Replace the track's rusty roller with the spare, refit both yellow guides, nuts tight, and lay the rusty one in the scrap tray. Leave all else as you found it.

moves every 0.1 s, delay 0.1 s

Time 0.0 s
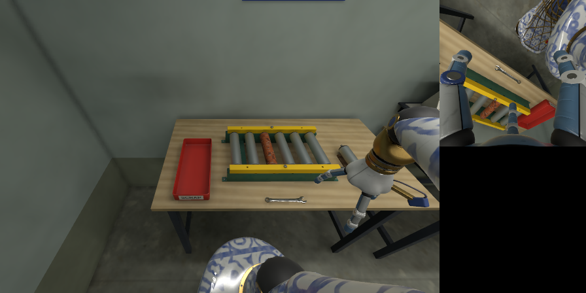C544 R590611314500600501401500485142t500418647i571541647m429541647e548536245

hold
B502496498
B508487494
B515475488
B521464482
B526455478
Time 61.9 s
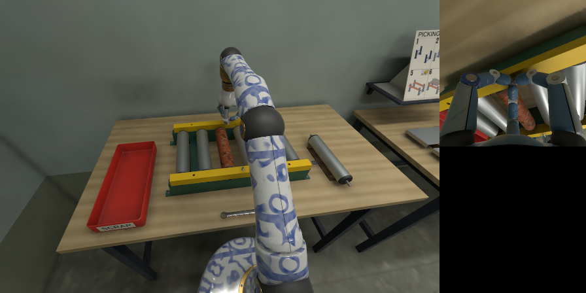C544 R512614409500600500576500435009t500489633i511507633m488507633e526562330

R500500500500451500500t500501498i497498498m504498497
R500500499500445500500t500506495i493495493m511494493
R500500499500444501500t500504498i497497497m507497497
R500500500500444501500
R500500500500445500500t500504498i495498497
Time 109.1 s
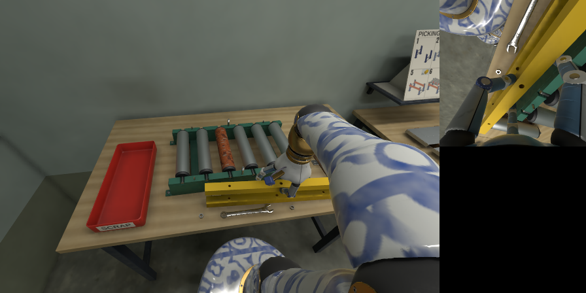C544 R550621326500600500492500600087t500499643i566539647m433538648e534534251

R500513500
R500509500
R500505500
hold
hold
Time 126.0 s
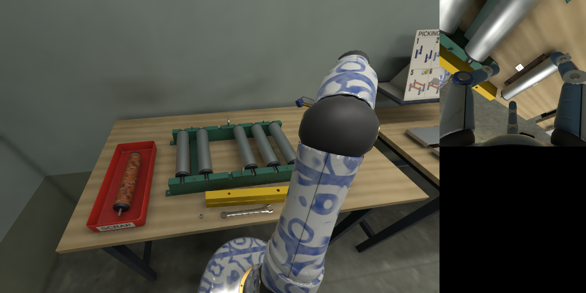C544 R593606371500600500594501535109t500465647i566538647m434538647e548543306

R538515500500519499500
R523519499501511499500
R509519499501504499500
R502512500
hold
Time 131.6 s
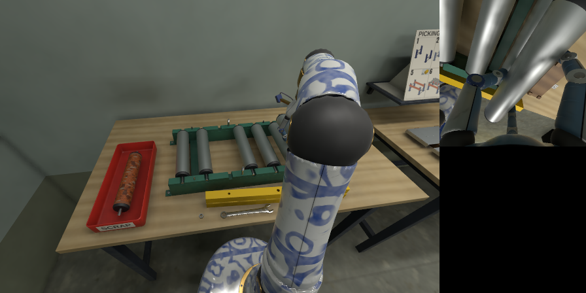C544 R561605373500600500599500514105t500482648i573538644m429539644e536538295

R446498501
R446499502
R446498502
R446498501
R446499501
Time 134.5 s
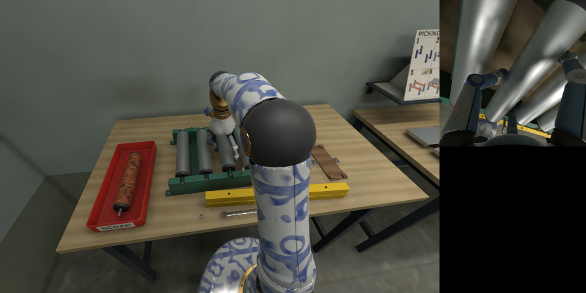C544 R504621374501600498599500514105t500482648i573538644m429539644e522540298

R500505499
R500502500
hold
hold
Rt500486499i489500504m509499505
Rt500490496i483500505m510501505
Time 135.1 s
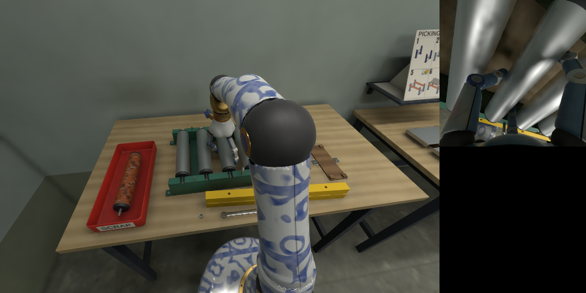C544 R504623374500600499599500514105t500482648i573538644m429539644e522540298

R500500500t500489496i480502505m511502505
Rt500490499i482500504m511499505
R500501500t500496502i497499501m505497503
Rt500500504i509498498m498497499
Rt500505505i514499497m491497496
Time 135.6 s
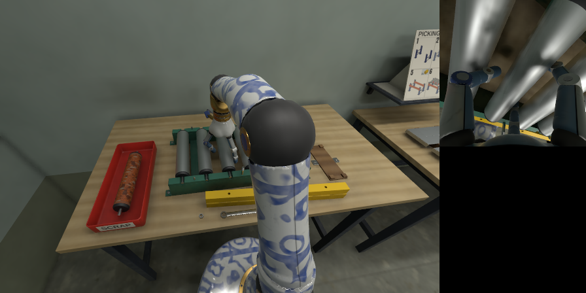C544 R504623374500600499599500514096t500468645i553539650m441540650e521540298

Rt500508504i512500497m488495495
Rt500504501i514500495m487493494
Rt500499499i514500495m487494493
Rt500496498i512499495m491495495
Ri501500500m496496499
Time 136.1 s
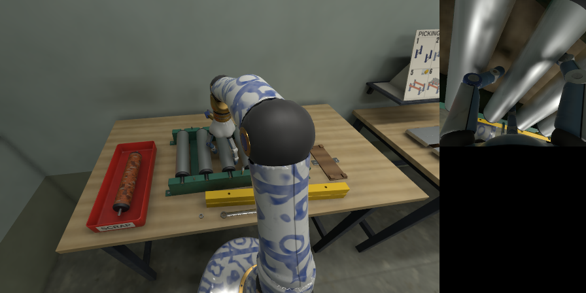C544 R504623374500600499599500514112t500473649i574538644m427537643e521540298

R499498499i491500503m506497505
R501492500i481500506m509500506
R503484500i486499505m511504506
R503474501i496499502m513505505
R504466499500499500500i504499499m507501502
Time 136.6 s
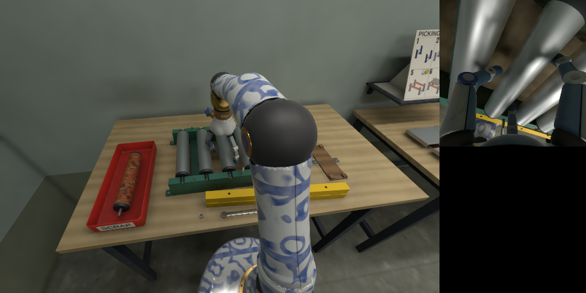C544 R505618374500600499599500514103t500471648i561539648m434540647e522539297

R511467489500490500500t500501500m500498500
R521473478500480500500t500502499m496496498
R529484470499473501500m495498498
R532494466499468501500
R534499464500466500500t500501500
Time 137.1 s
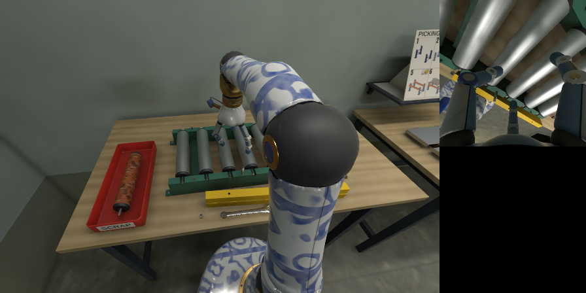C544 R515605364500600499590501544103t500473647i566538647m435538647e531534283

R534500463500466500500
R535500463499467500500
R535500463499467500500
R535500463499466500500
R534500464499466500500e520503464
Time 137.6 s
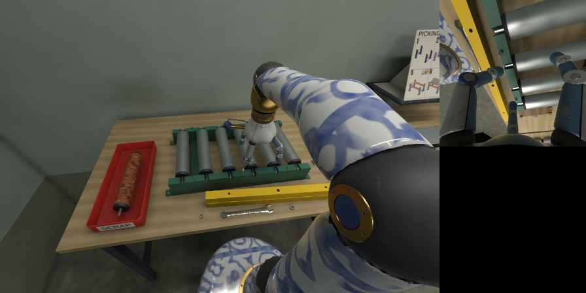C544 R534605345500600500546500589103t500473647i566538647m434538647e540533262

R534501464500466500500
R532503465500468500500
R524515474499477499500
R514526486499487499500
R505527495499494499500
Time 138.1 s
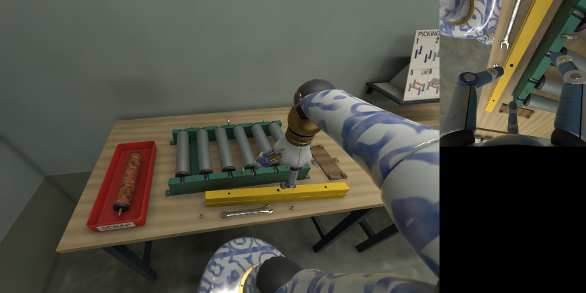C544 R549609328499600501495499600103t500474647i566538647m434538647e549536248

R502520498
R500511499
hold
hold
hold
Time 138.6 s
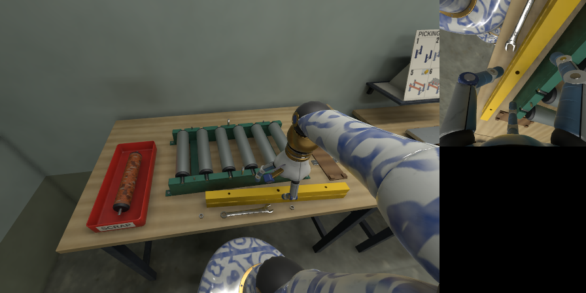C544 R550617327500600500492500600103t500474647i566538647m434538647e548536248

R500509500
R500519500
R500521500
R500519499
R501514496
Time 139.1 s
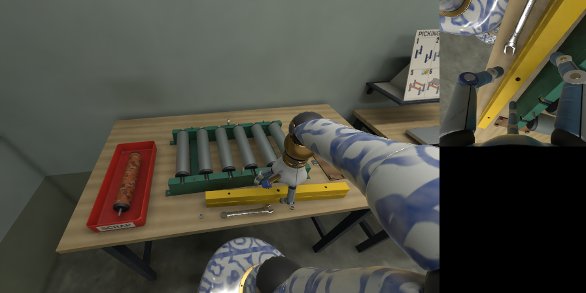C544 R550625327500600500492500600103t500474647i566538647m434538647e547535251

R501508494
hold
Ri501500500
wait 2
Rt500506502
Rt500511498
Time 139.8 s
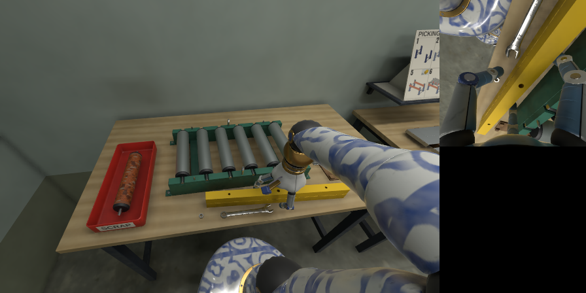C544 R550627326500600500492500600104t500474647i567539646m434539647e547535250

Rt500513497
Rt500515495
Rt500512496
Rt500512496
Rt500512495
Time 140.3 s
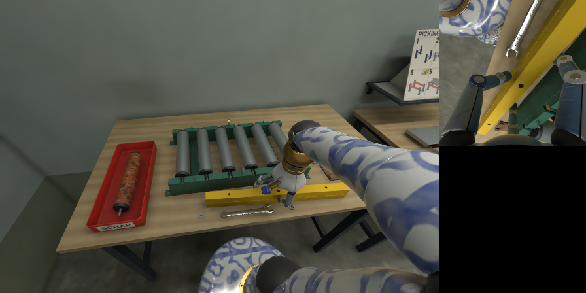C544 R550627326500600500492500600091t500493643i567539646m434539647e547535250

Rt500511495
Rt500511495i499499500
Rt500509496m500497501
Ri498495501m500495501
Ri498492502m500492501
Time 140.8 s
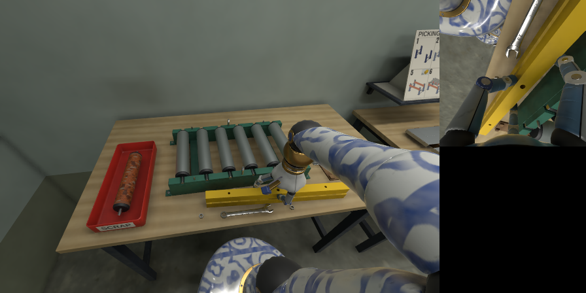C544 R550627326500600500492500600089t500501641i566541646m433541646e547535250

R500498500i498489503m500489502
R500489500i497488503m501488502
R500478500
R500466500
R500458501
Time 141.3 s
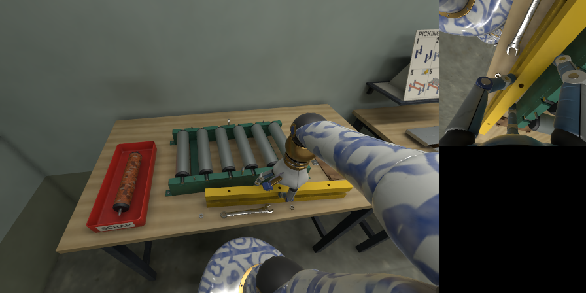C544 R550618326500600500492500600087t500498643i566538647m433537647e548536247

R498454506
R494457513
R486473528
R480491542500499500500
R477500550
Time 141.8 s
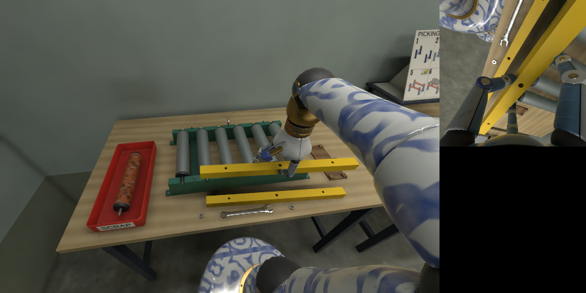C544 R545602337500600500492500600087t500498643i566538647m433537647e545534256

R477500550500499500500
R477500549
R477501549501499500500
R477500550502498501500
R477500550
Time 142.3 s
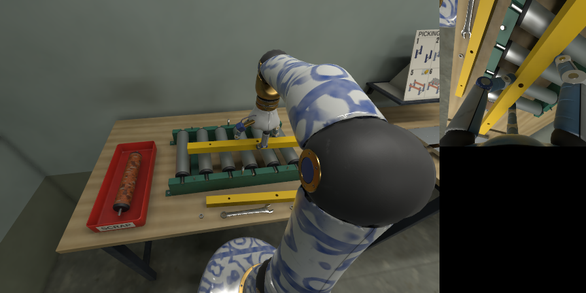C544 R532602364500600499489501599087t500498643i566538647m433537647e532534283

R477500549501499500500
R477500549501499500500
R476500550e479523547
R477500549502499500500
R478500546502498500500
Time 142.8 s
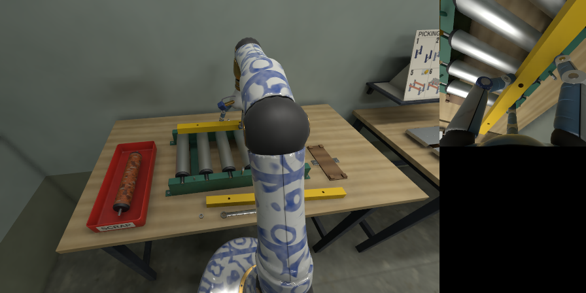C544 R519602390500600499488501599087t500498643i566538647m433537647e521546310

R481501541
R487504531
R492506519
R497503508
hold
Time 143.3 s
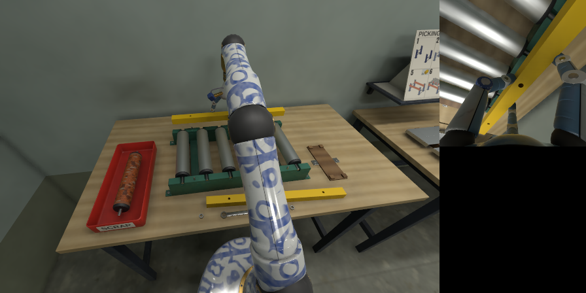C544 R512605404500600499487501599087t500498643i566538647m433537647e518558325

hold
R500498500500499500500
R500500501499499500500
R500503502498499500500
R500504503498499500500
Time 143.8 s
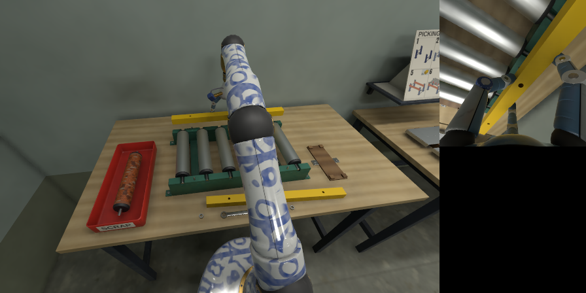C544 R512605404500600498485502599087t500498643i566538647m433537647e519560326

R500504502498500500500
R500504500
R500504499
R500504500
R500504500
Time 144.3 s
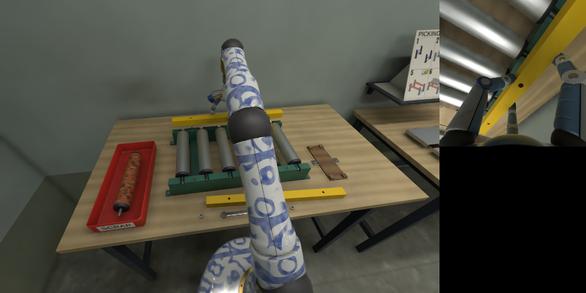C544 R512608405500600496485504599087t500498643i566538647m433537647e518561328

R500504500
R500503500
R500504500
R500504499
R500505500
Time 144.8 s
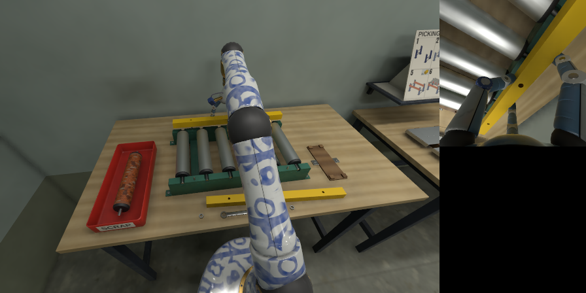C544 R512610405500600497485503599087t500498643i566538647m433537647e518560327

R500507500
R500505500
R500504500
R500504500
R500503500
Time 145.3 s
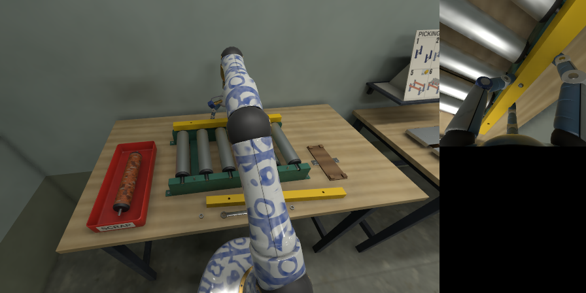C544 R512614405500600496485504599087t500498643i566537647m433537647e518560327

R500503500
R500504500
R500504500
R500504500
hold
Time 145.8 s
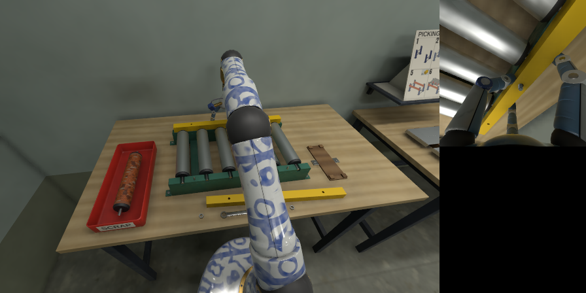C544 R512616405500600497485503599087t500498643i566537647m433537647e517560327

hold
R500499500
hold
R500500500500500500500
hold
hold
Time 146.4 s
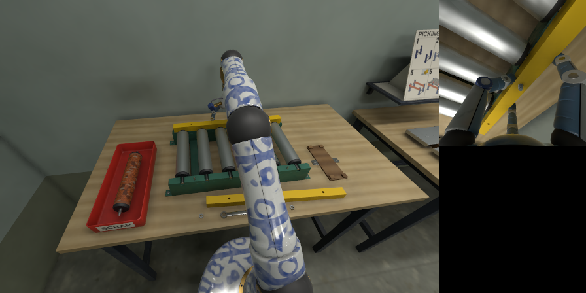C544 R512616405500600497485503599087t500498643i566537647m433537647e517560326

hold
Rt500494499i500502499m501503499
Ri501503498m502504499
Rt500494499i502504497m502505498
R501500500t500493499i502502498m500502499
Rt500490502i500499500m499499500
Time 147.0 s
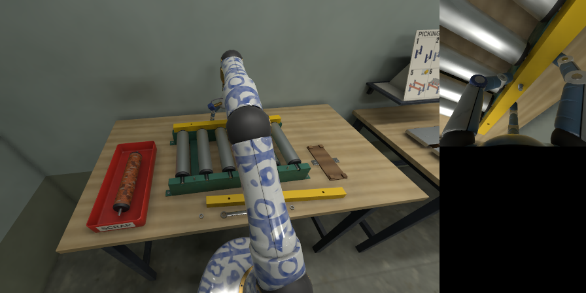C544 R512616405500600497485503599093t500492642i567540645m435541646e517560326

Rt500487504m499498501
R500500499t500486505i499498502m499498501
Rt500490503
hold
hold
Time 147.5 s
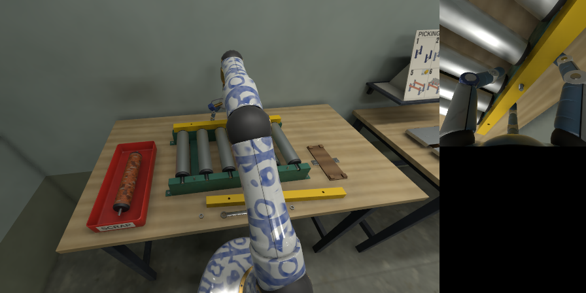C544 R512616405500600497485503599105t500474647i567539647m434539647e518559326

R500490501i498498500
R501480501i498497500
R505476491i499498500
R511477478i501500500
R517484464500501500500
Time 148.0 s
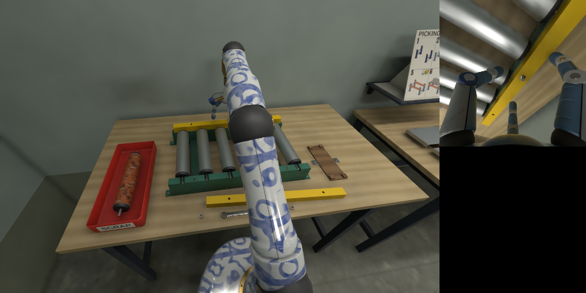C544 R515607401500600497485503599103t500473647i565537647m434539647e519555322

R522494455i501501500
R523498451500501500500i500501500
R524499451500502499500
R523499452
R523499452500501500500
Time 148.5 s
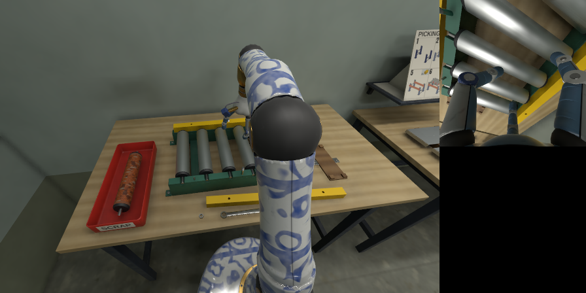C544 R527605376500600498488502599104t500473647i566538647m434539647e526538296

R523499452500501500500
R524499451
R524499452499502499500
R524499452
R523499452499502500500
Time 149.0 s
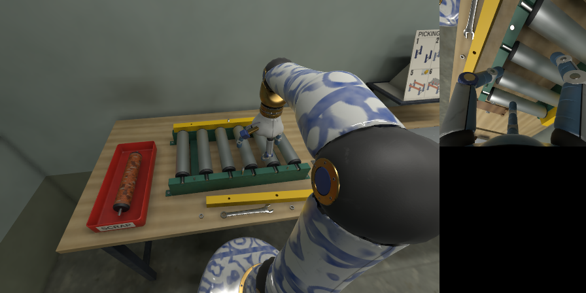C544 R539605350500600500490500599104t500473647i566538647m434539647e539533269

R523500452
R523503453500501500500
R521509457e519509458
R514522473499501499500e511506477
R505534490
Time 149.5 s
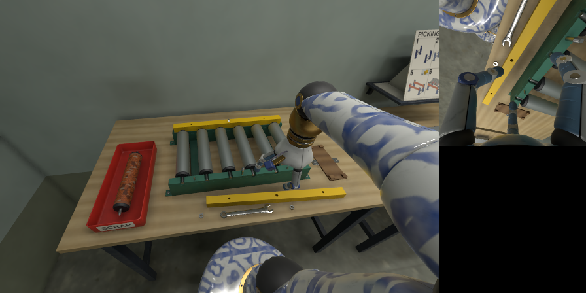C544 R550610328500600501492499600104t500473647i566538647m434539647e548536247

R501533498
R501523499
R500512500
hold
hold
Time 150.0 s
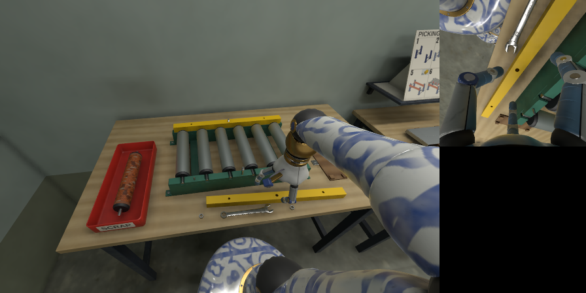C544 R550621327501600500492500600104t500473647i566538647m434539647e547535250

hold
R500511500
R500522499
R500525499
R500523499
R500517497
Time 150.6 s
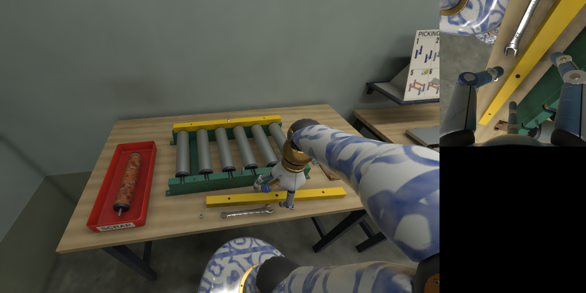C544 R550630327500600499492501600104t500473647i566538647m434539647e546534254

R501510494
R501504495
hold
Ri500499500m500499500
Rm501498500
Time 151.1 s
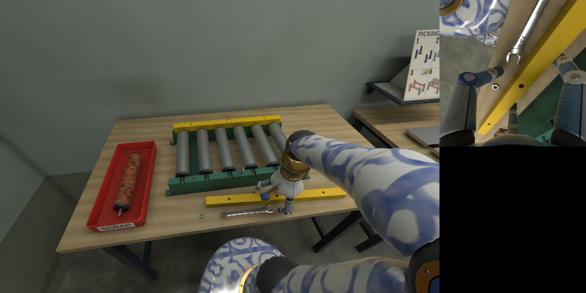C544 R551634325501600500492500600104t500473647i566539647m434539647e546534253

Rt500508500i500498500m501497500
Rt500511498i501498500
Rt500512498i500499500
Rt500512497
Rt500512497i500501501m500501501
Rt500512496i500501500m500502501
